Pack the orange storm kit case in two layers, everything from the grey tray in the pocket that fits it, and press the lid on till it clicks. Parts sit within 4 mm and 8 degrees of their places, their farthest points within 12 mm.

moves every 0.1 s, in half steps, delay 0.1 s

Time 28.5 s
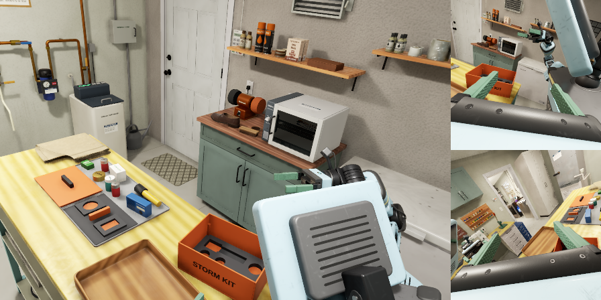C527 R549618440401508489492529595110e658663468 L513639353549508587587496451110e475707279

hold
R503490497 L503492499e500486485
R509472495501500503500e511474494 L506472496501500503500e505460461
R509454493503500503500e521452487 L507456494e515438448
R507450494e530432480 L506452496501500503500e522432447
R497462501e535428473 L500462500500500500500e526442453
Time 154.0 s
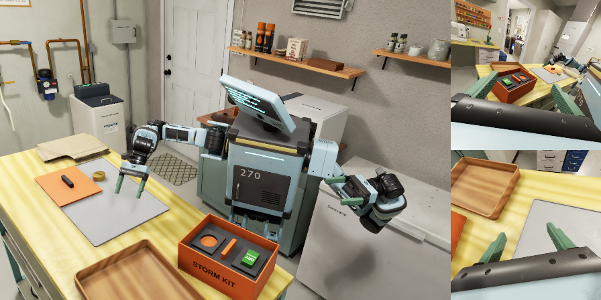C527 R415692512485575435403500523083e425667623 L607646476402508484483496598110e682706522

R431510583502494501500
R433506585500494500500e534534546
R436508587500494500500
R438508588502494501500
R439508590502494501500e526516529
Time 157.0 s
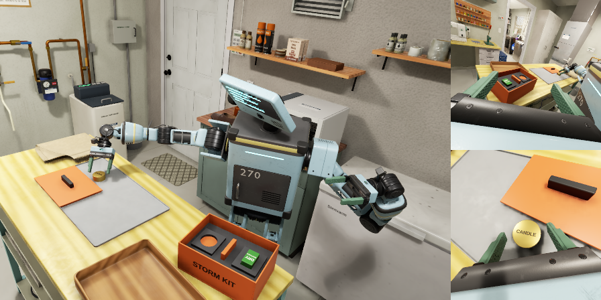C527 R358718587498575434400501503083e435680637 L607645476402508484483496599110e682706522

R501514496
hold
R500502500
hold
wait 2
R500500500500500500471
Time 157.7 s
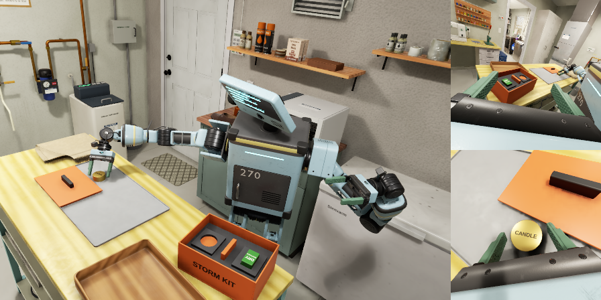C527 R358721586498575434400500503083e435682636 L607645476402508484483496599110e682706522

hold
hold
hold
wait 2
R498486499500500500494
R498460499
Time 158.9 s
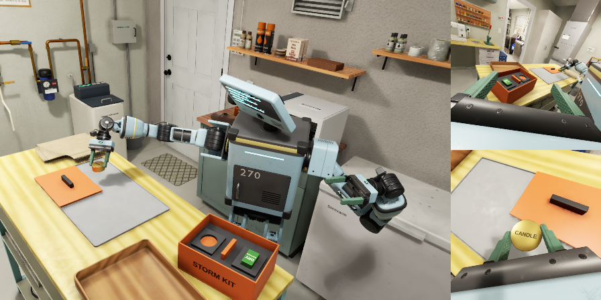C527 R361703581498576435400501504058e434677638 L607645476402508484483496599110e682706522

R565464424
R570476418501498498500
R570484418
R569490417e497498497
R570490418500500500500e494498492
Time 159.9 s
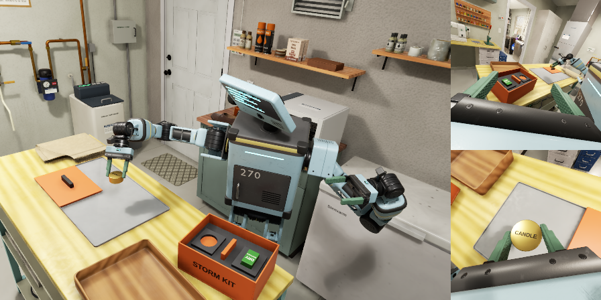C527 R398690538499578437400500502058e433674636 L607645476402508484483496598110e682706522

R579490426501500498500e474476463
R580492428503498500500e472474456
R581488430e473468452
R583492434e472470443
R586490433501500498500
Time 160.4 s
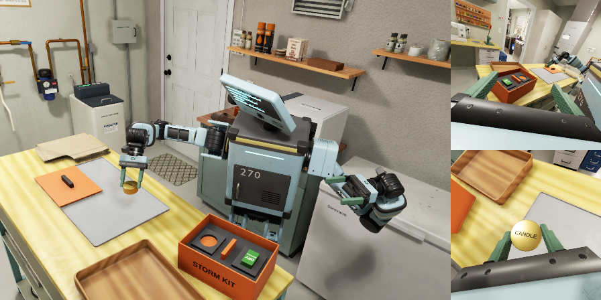C527 R420688517499579438400500502058e425667625 L607646476402508484483496598110e682706522

R586488436
R588492437
R589490439500498500500
R591490443503498500500
R593490444e494452404
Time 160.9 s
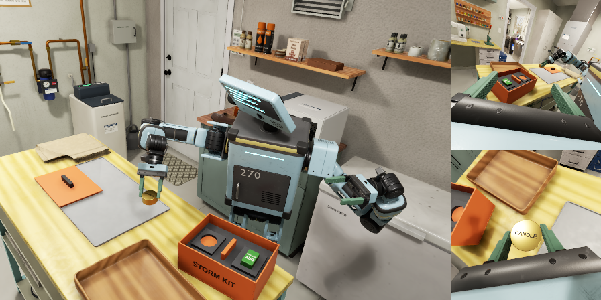C527 R443686500499579439400500501058e419657604 L607645476402508484483496598110e682706521

R591490446e503450402
R593490447e510454400
R593494450501498498500e520456397
R594490448503498500500
R594488448
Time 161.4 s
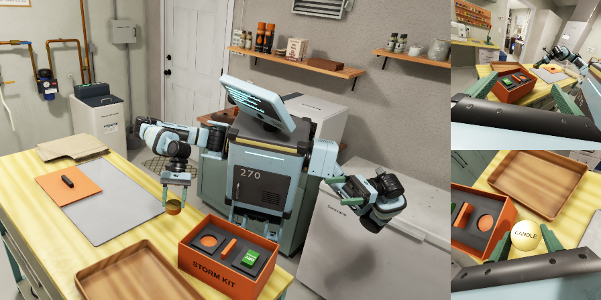C527 R469683485500580441400500501058e420644577 L607646476402508484483496598110e682706522

R593498450
R592500448e553470401
R589510452501498498500e554478410
R581524455e555492418
R558538467500500500500e540506439
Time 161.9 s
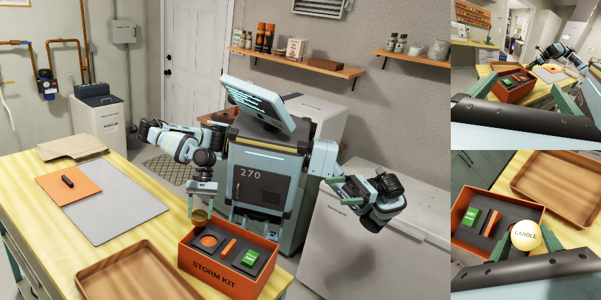C527 R494683471500581442400500500058e433636549 L607646476402508484483496598110e682706522

R528546484500500500500e521514465
R507542495
R498522499
R497512500
R500506500
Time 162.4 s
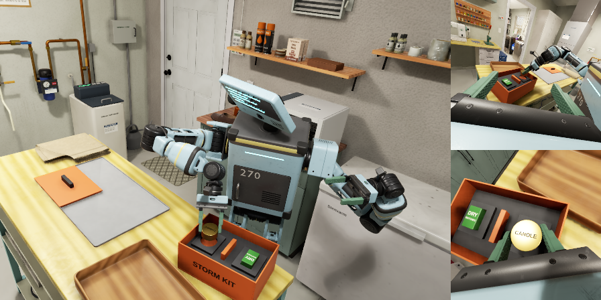C527 R502693466500581442400500500058e438639540 L607645476402508484483496599110e682706521

hold
R500500500
hold
hold
R500508500
R501516498
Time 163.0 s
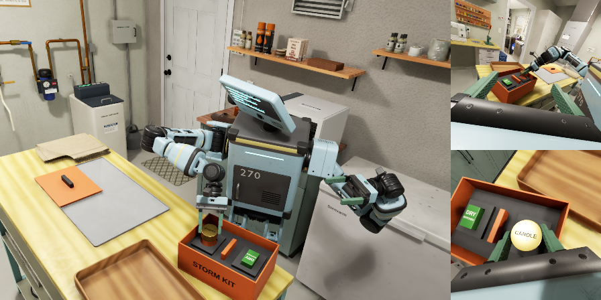C527 R502694466500581442400500500058e438639540 L607645476402508484483496599110e682706521

R501520498499500502500
R500518500
R500514500
R500508500
R501504498
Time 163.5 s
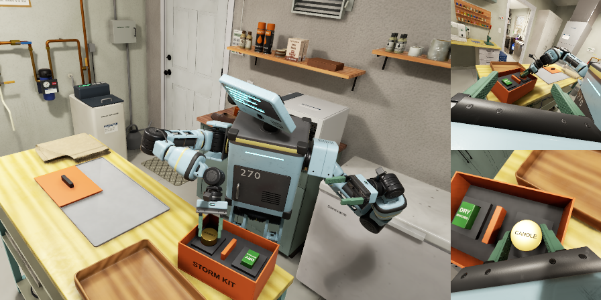C527 R502698466500581442400499500058e438641539 L607645476402508484483496599110e682706521

R500504497
R498506499494500501500
R499508502487500500500
R499512504486500499500
R499512504488500498500
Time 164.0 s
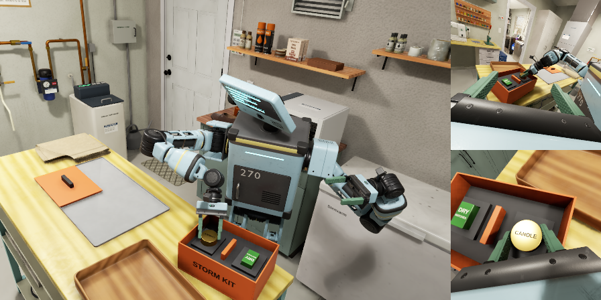C527 R502700465500578437400500500058e438643539 L607645476402508484483496599110e682706521

R500508503493500499500
hold
hold
R500502500500500500521
hold
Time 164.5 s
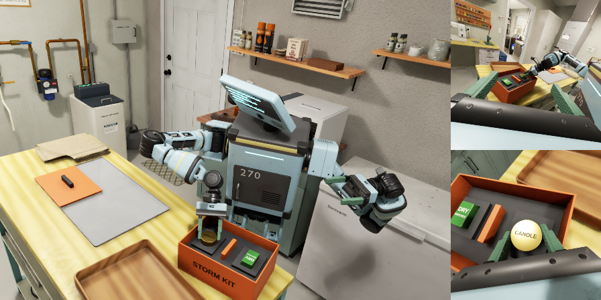C527 R502701466500575433400500500059e436646540 L607645476402508484483496599110e682706521

hold
hold
R500496500
R500472500e505478504
R497444503e500464513
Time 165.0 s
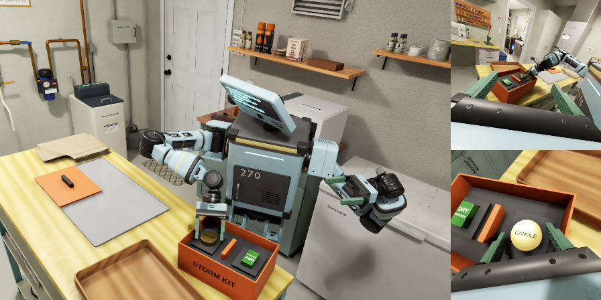C527 R502701466500575434400500500079e436646540 L607645476402508484483496599110e682706521

R481424510500504500500e490460528
R458426520502506501500e479466545
R430444528500508500500e463482568
R405474536498512499500e451506584
R394496540500512500500e449524590
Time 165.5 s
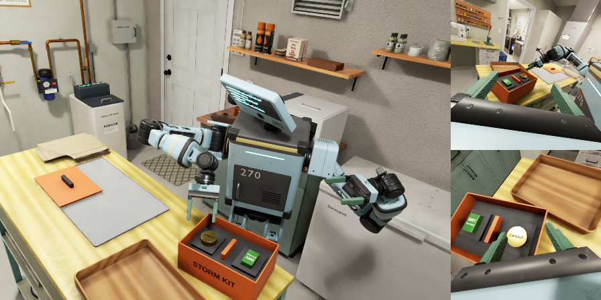C527 R491684471496574433400500505079e432637550 L607645476402508484483496599110e682706522

R394502540500512500500e455530592
R396508541500512500500e462532596
R399506541499512502500e470530597
R397508540499512502500
R397510540500512500500
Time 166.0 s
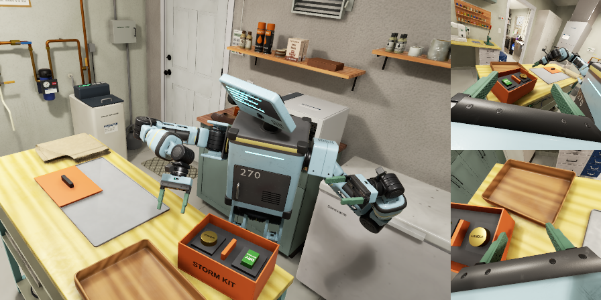C527 R462685482489574433401500516079e420645576 L607645476402508484483496599110e682706522

R396508541500512500500
R398510543499512502500
R399510544499510502500
R399508547499512502500
R401508548500512500500
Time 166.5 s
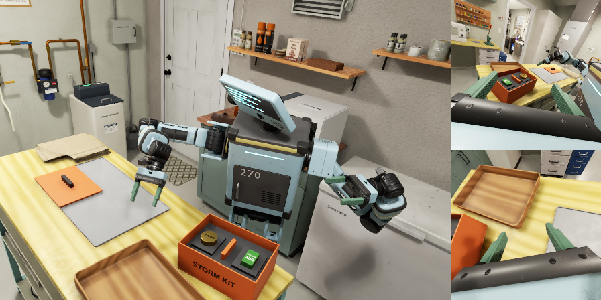C527 R431688496481573434404500528079e419658604 L607645476402508484483496599110e682706522

R401510548500512500500
R402510549497512500500e517530561
R404510553499512502500e517530555
R405510556500512500500e515528548
R406506557499512502500e518524544
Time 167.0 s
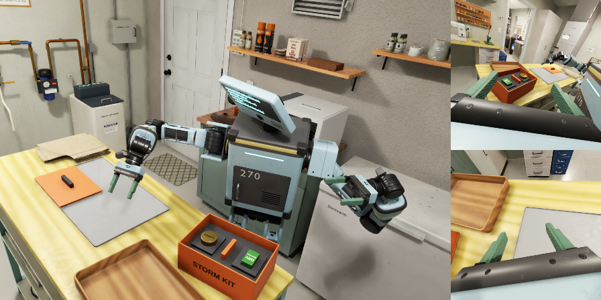C527 R407690508474573436407500537079e422664618 L607646476402508484483496598110e682706521

R408510559499512502500e518520538
R411514561500512500500e518518535
R412508563499512502500e517516532
R413510565499512502500e515514526
R413510565500512500500e513512521
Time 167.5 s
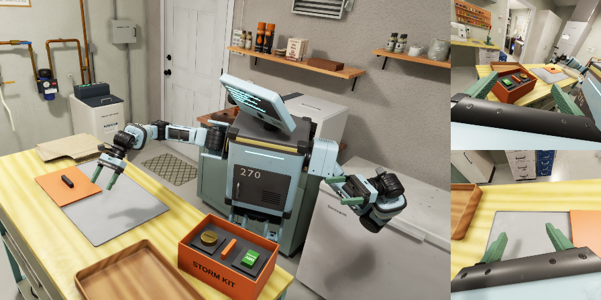C527 R382693525467572439412500547079e427669628 L607645476402508484483496599110e682706522

R416510568500512500500e512512517
R416508571499512502500e512510517
R416510573499512502500e508508512
R417512572500512500500e505504507
R419510570499512502500e502504501
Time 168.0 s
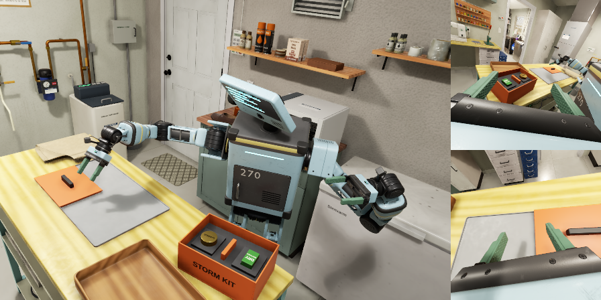C527 R359696545460571442417500556079e430672633 L607645476402508484483496599110e682706522

R419510570499512502500e498502496
R420514572500512500500e495500491
R424516567499510502500e495500488
R433522559499510502500
R449526546502508501500
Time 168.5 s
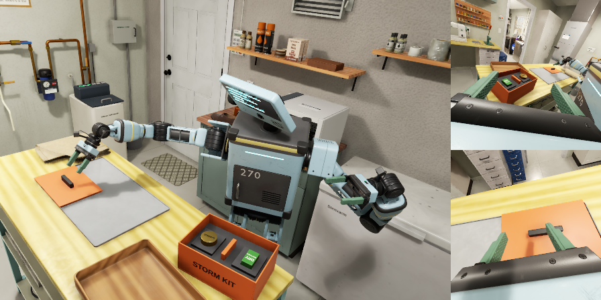C527 R337700564454571446423500564079e429673631 L607646476402508484483496598110e682706522

R463520532500506503500
R480520518500506500500
R492514506
R499508502
hold
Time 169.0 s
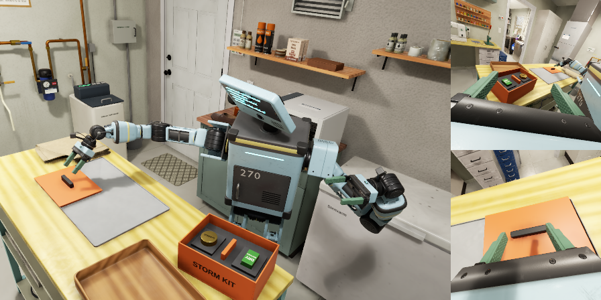C527 R330705570452570448426500568079e428672628 L607645476402508484483496599110e682706521

hold
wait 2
R498506499500500500531
R497510497
R497510495
R497512495
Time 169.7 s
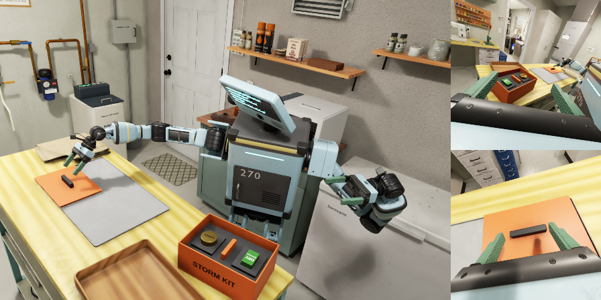C527 R330706570452570448427500568098e428672628 L607645476402508484483496599110e682706521

R497516495
R494522495
R490534490
R486546486e491506477 Le499500502
R487544484
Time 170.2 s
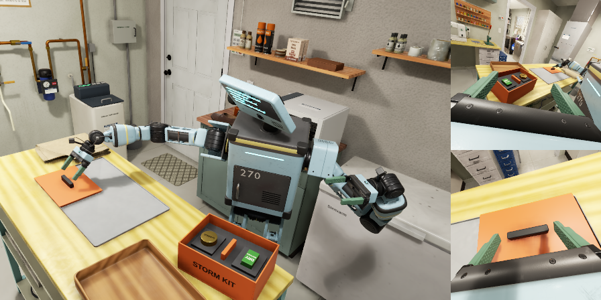C527 R329712568452570448427500568110e426672626 L607645476402508484483496599110e682706521

R489534488
R494522495
R497512497
hold
hold
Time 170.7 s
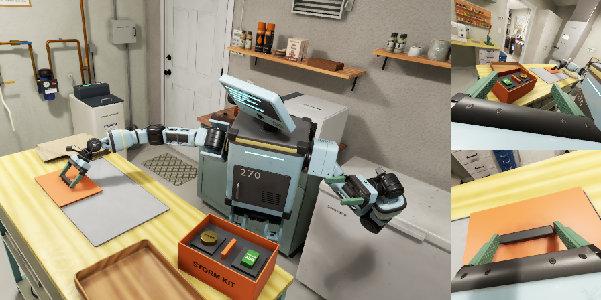C527 R326720565452570448427500568110e424672621 L607645476402508484483496599110e682706521

hold
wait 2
R500502500502500501480
hold
R500500500500500500500
hold
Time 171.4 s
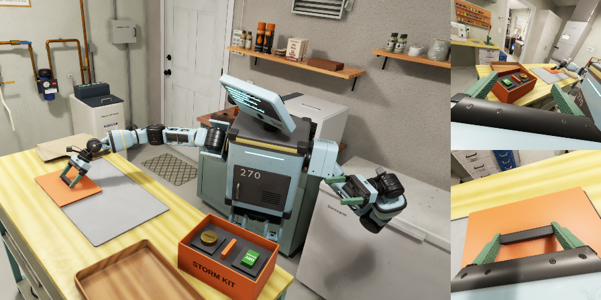C527 R326720565451570448426499568100e424672621 L607645476402508484483496599110e682706521

R498486499
R500458497
R506426489
R517404480500498500500e501488508
R532402464500496500500e502494510
R549418447
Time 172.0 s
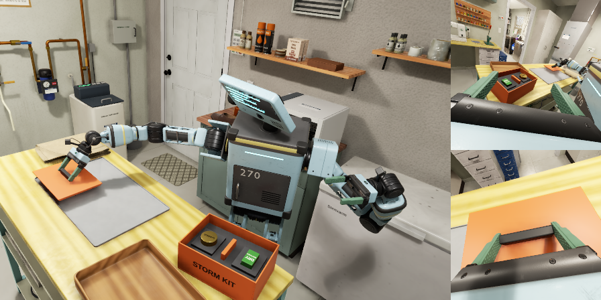C527 R328707563452571448426499567100e425670622 L607645476402508484483496599110e682706521

R562442434497496500500
R571460426
R576472423500496500500e502502504
R579480420500496500500e500500500
R578484421498496499500e496496492
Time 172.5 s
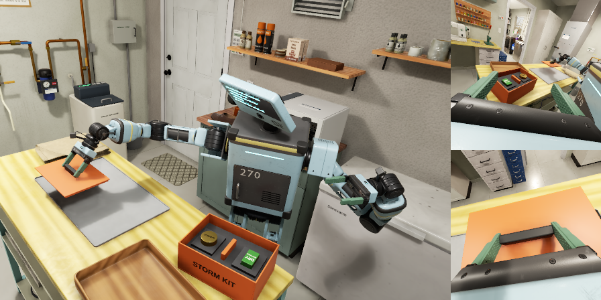C527 R344693545453571447424499566100e426669625 L607645476402508484483496599110e682706522

R579484420498494499500e492492488
R579490423
R582484425500496500500
R586490431501496498500
R587488435498496499500
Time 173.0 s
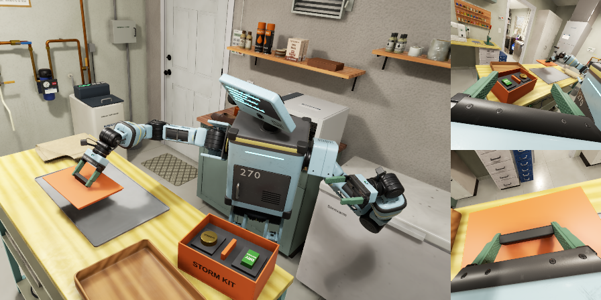C527 R366689524456571446422500563100e424666621 L607645476402508484483496599110e682706522

R592488438498496499500
R595488444500496500500
R596488449500496500500
R596488452500496500500
R599488455500496500500
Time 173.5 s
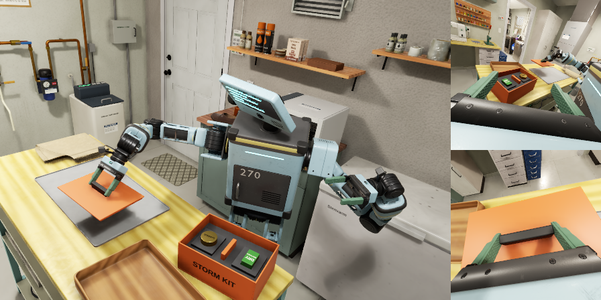C527 R391687507457571444421500561100e421661614 L607645476402508484483496599110e682706522

R603488460501496498500
R603488463500496497500
R603490466498494499500
R604490471e495470444
R606490476500496500500e498462439
